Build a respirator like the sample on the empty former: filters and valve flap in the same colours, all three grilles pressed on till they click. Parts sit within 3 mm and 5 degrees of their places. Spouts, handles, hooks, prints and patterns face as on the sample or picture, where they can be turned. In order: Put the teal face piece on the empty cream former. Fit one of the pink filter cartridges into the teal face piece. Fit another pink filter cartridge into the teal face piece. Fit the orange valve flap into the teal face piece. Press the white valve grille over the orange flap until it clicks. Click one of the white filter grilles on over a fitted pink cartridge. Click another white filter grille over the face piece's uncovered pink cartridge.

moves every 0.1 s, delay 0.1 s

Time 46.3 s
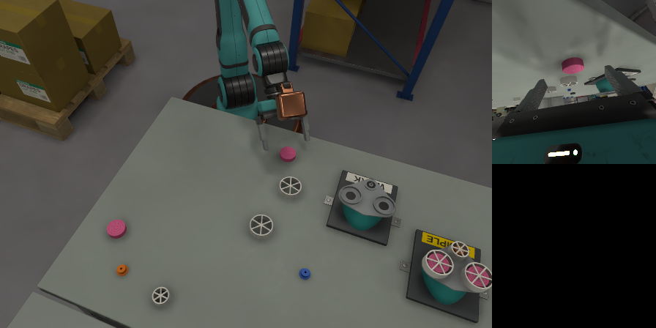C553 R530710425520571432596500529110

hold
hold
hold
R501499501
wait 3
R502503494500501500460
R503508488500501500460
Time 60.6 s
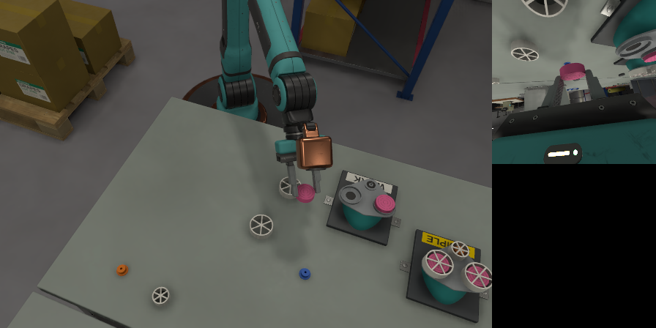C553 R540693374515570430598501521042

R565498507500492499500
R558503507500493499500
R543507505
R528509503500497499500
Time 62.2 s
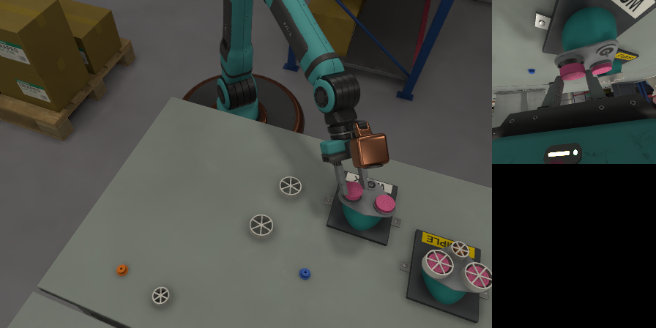C553 R566695377522569432595500531042

hold
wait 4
R500500501
R500503501
R500505501
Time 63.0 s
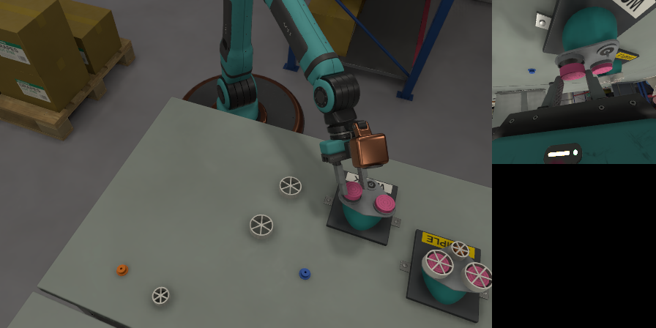C553 R566695377522569432595500531042

R499507501
R499506501
R499505501
hold
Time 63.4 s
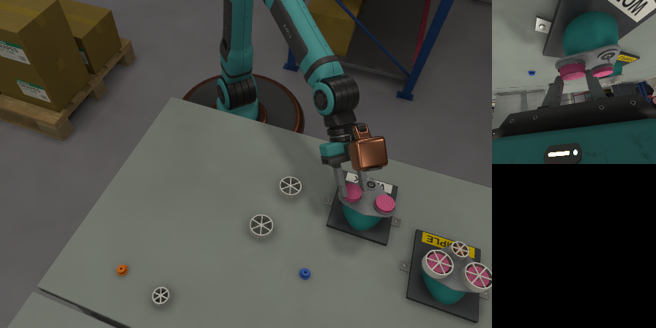C553 R566697377522569432595500531042

R499501501
hold
hold
R499499501500500500511
hold
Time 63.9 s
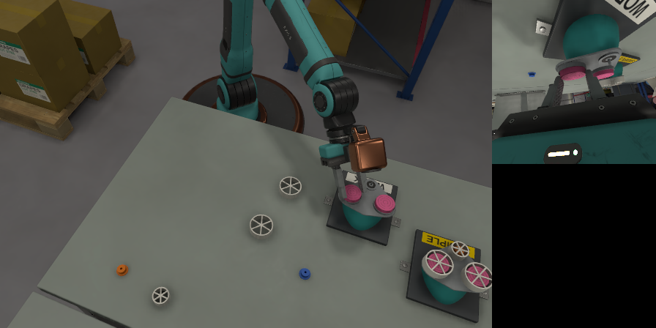C553 R566698377522569432595500531043

hold
hold
R497491500
R491478499
R477472496500502500500
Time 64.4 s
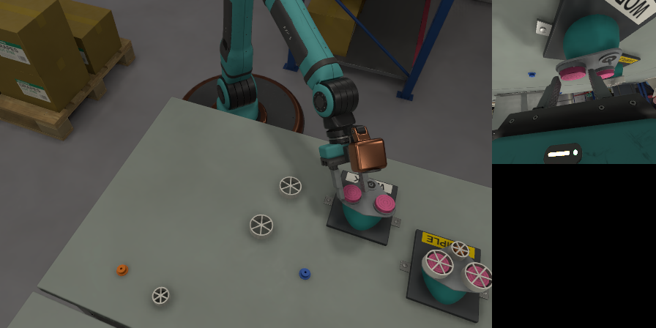C553 R565698377522569432595500531053

R459475492500504500500
R444488487500506500500
R435499485500507500500
R433505484500508500500
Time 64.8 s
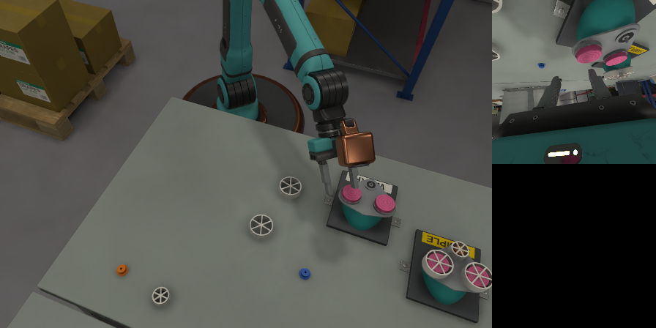C553 R555691374520570431596500528053

R433507485499508500500
R433508485499508501500
R433508485499508501500
R433507485500508501500
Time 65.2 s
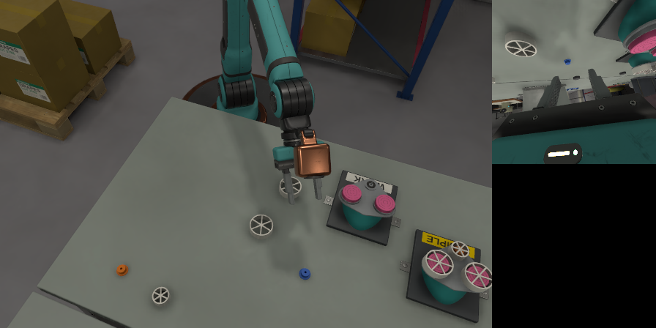C553 R530694368513569429598500518053

R433508485500508500500
R433508485500508500500
R433508485500508500500
R433507485500507501500
